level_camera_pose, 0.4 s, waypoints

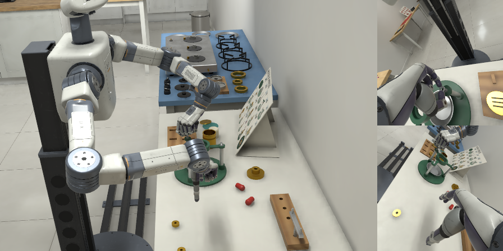R 3 875 1215, 0 100 0, 24 0 97, 96, tips 15 -9 124, 24 103 125, 6 103 125, -10 40 66, -21 39 59. L -42 910 1633, 0 100 0, 84 0 55, 4, tips 18 -31 107, 19 -56 108, 6 -45 64, -10 -41 58, -22 -41 52. Base. Camera 1047, -2 47 88, 100 4 0
R501719554500600500524500597096t500500500i500500500m500500500r500500500l500500500 L489727658500600500584500555004t500500500i500500500m500500500r500500500l500500500 B500500500

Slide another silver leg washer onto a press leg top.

Rt500499500 L489728658500600500584500555000t500498498i501505498
